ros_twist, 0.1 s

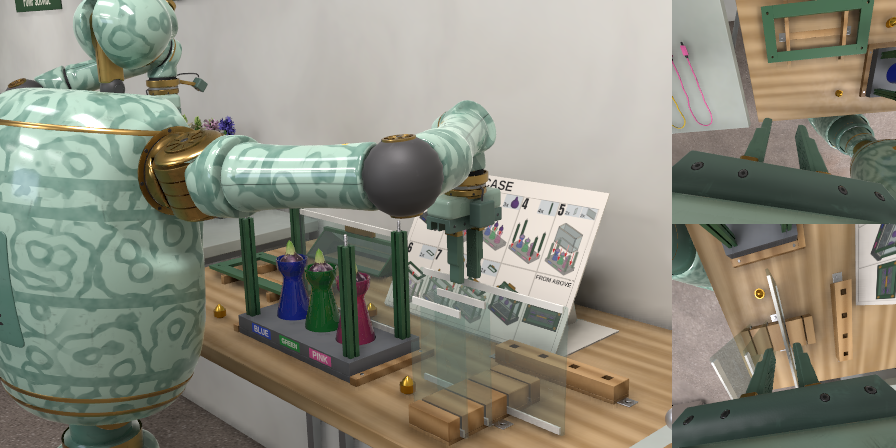R 415 -410 207, 0 0 -100, 100 -3 0, 26. L 402 408 317, 0 0 -100, -34 -94 0, 34. Base. Camera -521 -1230 600, 62 74 -24, 76 -65 -5

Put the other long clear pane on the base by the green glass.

right_twist: {linear: {x: -0.006, y: -0.001, z: -0.123}, angular: {x: 0.00, y: 0.00, z: 0.00}}
right_gripper: {position: 0.026}
left_twist: {linear: {x: 0.000, y: 0.000, z: 0.000}, angular: {x: 0.00, y: 0.00, z: 0.00}}
left_gripper: {position: 0.034}
cmd_vel: {linear: {x: 0.000, y: 0.000}, angular: {z: 0.00}}
